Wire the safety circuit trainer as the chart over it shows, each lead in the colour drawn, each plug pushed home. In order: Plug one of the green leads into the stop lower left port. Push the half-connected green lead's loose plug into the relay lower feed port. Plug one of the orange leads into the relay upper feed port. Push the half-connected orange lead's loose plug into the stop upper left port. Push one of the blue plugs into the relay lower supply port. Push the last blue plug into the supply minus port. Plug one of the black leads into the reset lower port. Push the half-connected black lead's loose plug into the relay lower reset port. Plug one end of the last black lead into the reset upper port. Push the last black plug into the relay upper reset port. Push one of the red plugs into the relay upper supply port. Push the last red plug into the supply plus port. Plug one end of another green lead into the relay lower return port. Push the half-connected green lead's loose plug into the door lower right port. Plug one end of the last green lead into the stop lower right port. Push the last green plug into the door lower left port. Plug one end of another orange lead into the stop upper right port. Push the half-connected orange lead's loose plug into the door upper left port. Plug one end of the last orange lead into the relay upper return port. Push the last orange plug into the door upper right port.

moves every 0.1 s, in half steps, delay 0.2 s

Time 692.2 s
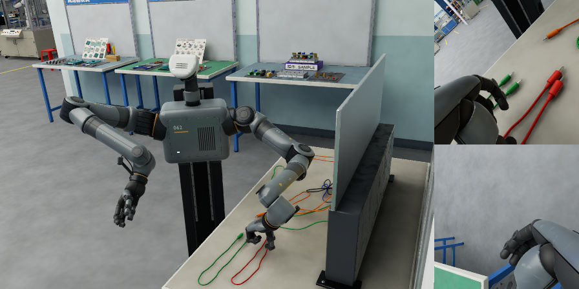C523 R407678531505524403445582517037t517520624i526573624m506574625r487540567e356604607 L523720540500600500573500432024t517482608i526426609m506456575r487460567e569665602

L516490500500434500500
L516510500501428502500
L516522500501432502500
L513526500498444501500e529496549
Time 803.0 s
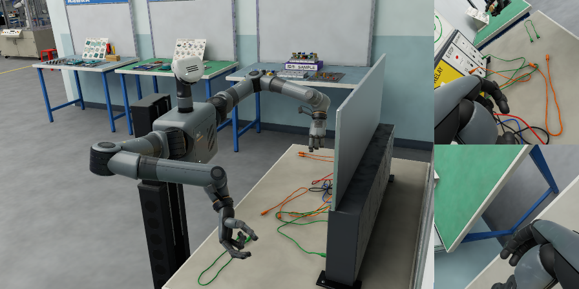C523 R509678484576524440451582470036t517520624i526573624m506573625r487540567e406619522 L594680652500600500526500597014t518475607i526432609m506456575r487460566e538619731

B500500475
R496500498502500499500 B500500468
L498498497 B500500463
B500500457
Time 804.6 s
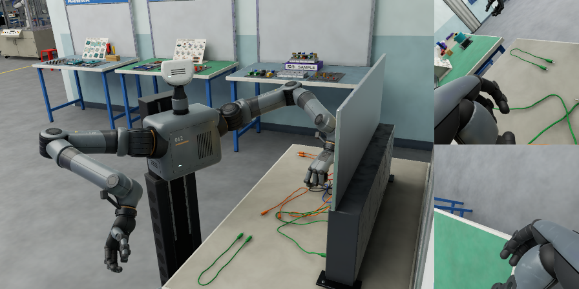C523 R413678476530525408443582503036t517520624i526573624m506573625r487540567e348620565 L577680567500600500575500566014t518475607i526432609m506456575r487460566e574619665

B500500413
B500500413
B500500414
B500500415
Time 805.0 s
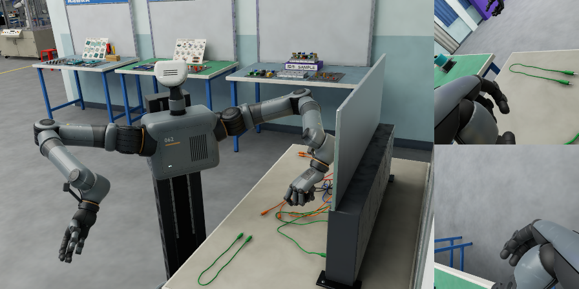C523 R372678490505525403446582518036t517520624i526573624m506573625r487540567e333619593 L555680536500600500589500545014t518475607i526432609m506456575r487460566e576619631

B500500416
B500500420
B500500423
L501500502 B500500426
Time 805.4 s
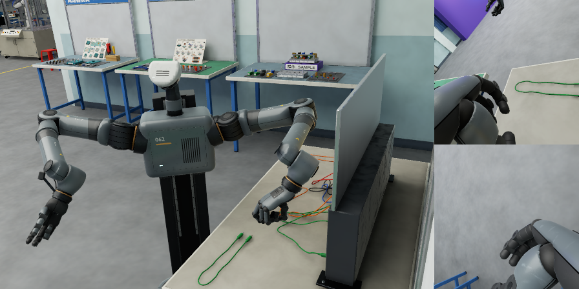C523 R337678513481525405452582531036t517520624i526573624m506573625r487540567e325620623 L526680513500600500598500521014t518475607i526432609m506456575r487460566e571619599

B500500429
R500500500 L501500502 B500500435
B500500440
R502500499 B500500444
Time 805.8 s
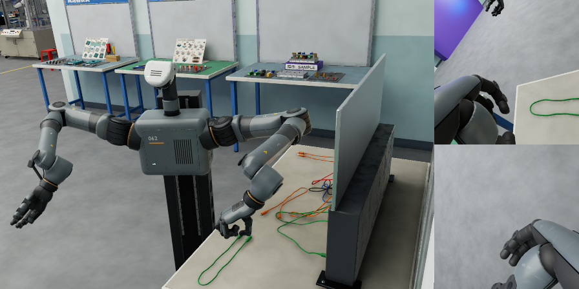C523 R315678537463525411459582540036t517520624i526573624m506573625r487540567e325620650 L500680500500600500600500501014t518475607i526432609m506456575r487460566e559619573

B500500450
B500500457
L503500500 B500500463
B500500469
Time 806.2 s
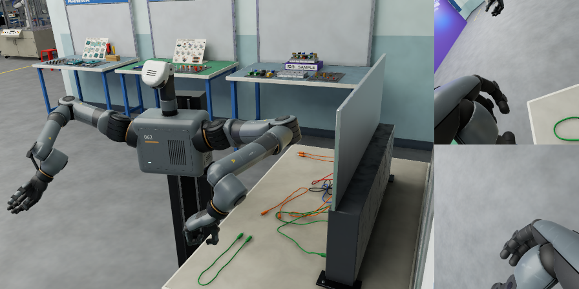C523 R298678564446525419467582547036t517520624i526573624m506573625r487540567e328619670 L472680492500600500598500482014t518475607i526432609m506456575r487460566e547619555

R502498499 B500500475
B500500482
R502500496500498500500 L503500500 B500500489
B499500496
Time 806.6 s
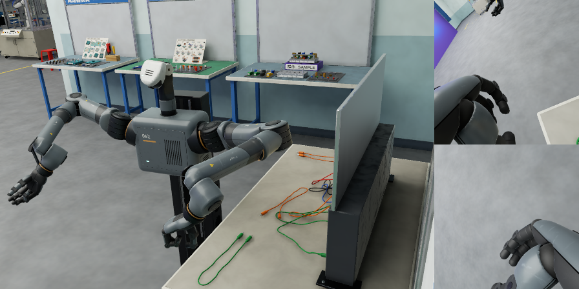C523 R292678579438525425472582550036t517520624i526573624m506573625r487540567e332619682 L458680491500600500596500473014t518475607i526432609m506456575r487460566e538619546

B492500500
B479500501
B465500500
R504494512 B453500500
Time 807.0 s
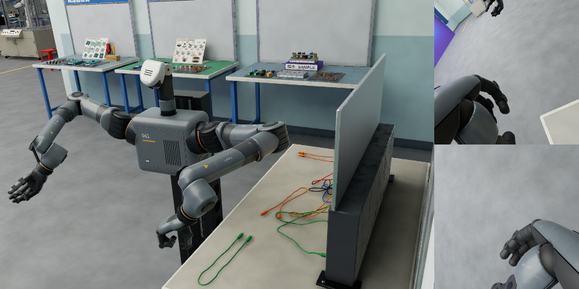C523 R291678582438525426473582550036t517520624i526573624m506573625r487540567e333619685 L456680491500600500596500471014t518475607i526432609m506456575r487460566e537619545

B444500500
B440500500
B441500500
B446500500
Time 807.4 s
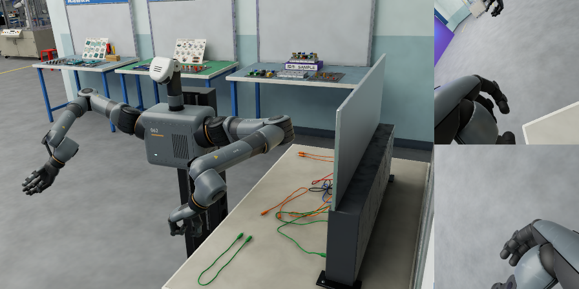C523 R299678600438525426473582550036t517520624i526573624m506573625r487540567e341619702 L464680509500600500596500471014t518475607i526432609m506456575r487460566e545619562

B454500500
B466500500
B480500500
B493500502
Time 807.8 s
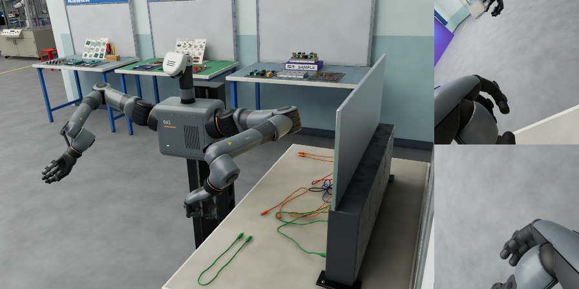C523 R309677622438524426473582550036t517520624i526573624m506573625r487540567e350619723 L473680530500600500596500471014t518475607i526432609m506456575r487460566e554619583

B500500508
B501500517
B501500528
R505496503 B500500537
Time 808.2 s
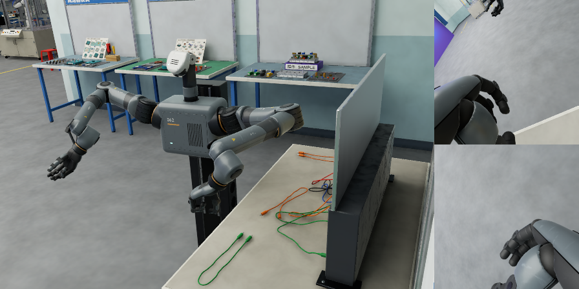C523 R311678625438524425472582550036t517520624i526573624m506573625r487540567e352619727 L476680535500600500596500471014t518475607i526432609m506456575r487460566e557619589

L505498503 B500500545
B500500552
R499502496 L502502499 B500500559
B500500566
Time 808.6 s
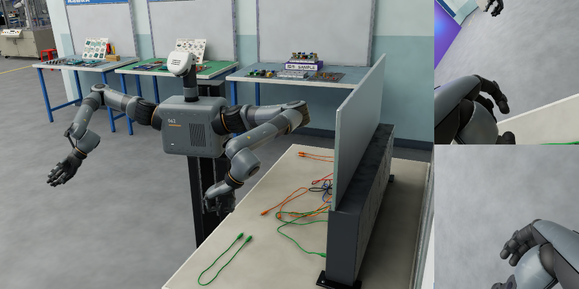C523 R318678609446524419467582547036t517520624i526573624m506573625r487540567e348619715 L491680536500600500598500481014t518475607i526432609m506456575r487460566e566619598

R502498499 B500500571
B500500576
B500500580
L503500500 B500500583
